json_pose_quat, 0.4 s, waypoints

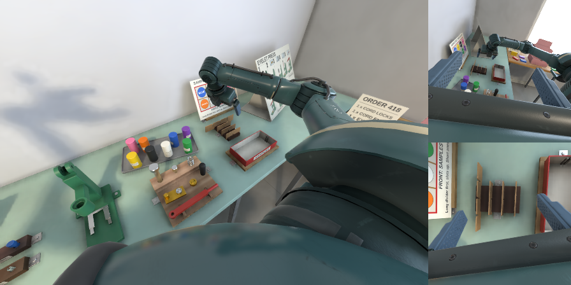R 517 -426 173, 13 -48 -87, -97 -25 -1, 110. L 500 149 480, -2 -100 -7, -100 2 7, 110. Base. Head -36 45. Camera 95 -48 518, 57 -42 -70, -59 -81 0
{"right": {"position": [0.517, -0.426, 0.173], "rotation": [0.156, 0.762, -0.593, 0.207], "gripper": 0.110}, "left": {"position": [0.500, 0.149, 0.480], "rotation": [0.504, 0.528, -0.506, 0.460], "gripper": 0.110}, "base": [0.000, 0.000, 0.000], "head": [-0.633, 0.781]}

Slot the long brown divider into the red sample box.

{"right": {"position": [0.527, -0.430, 0.164], "rotation": [0.155, 0.761, -0.594, 0.208], "gripper": 0.070}, "left": {"position": [0.501, 0.150, 0.480]}, "head": [-0.622, 0.769]}
